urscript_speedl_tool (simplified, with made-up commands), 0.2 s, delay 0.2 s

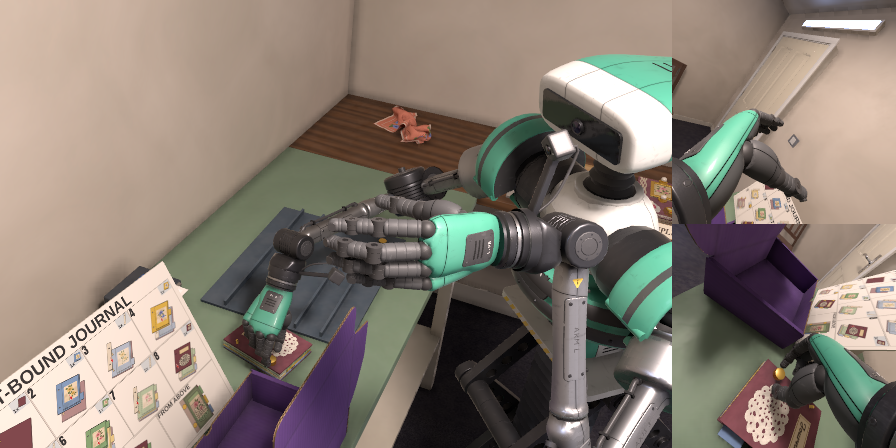R -68 933 916, -1 100 1, -41 1 -91, 15, tips 14 26 124, 15 69 126, 6 43 71, -10 41 62, -21 39 57. L 51 369 564, -89 11 44, 45 22 86, 96, tips 15 12 123, 21 -106 124, 4 -106 125, -13 -107 122, -28 -104 102. Base. Camera 979, 3 56 83, 100 -6 0

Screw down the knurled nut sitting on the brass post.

right: speedl(in_tool([-0.003, 0.000, -0.001, -0.01, 0.02, -1.92]), a=5)
right: rq_move(215)
right: set_thumb([0.000, 0.000, 0.000])
right: set_index([0.000, 0.000, 0.000])
right: set_middle([0.000, 0.000, 0.000])
right: set_ring([0.000, -0.002, 0.007])
right: set_little([0.000, 0.000, 0.000])
left: speedl(in_tool([0.000, 0.000, 0.000, 0.00, 0.00, 0.00]), a=5)
left: rq_move(0)
left: set_thumb([0.000, 0.000, 0.000])
left: set_index([0.000, 0.000, 0.000])
left: set_middle([0.000, 0.000, 0.000])
left: set_ring([0.000, 0.000, 0.000])
left: set_little([0.000, 0.000, 0.000])
set_base([0.000, 0.000, 0.00])
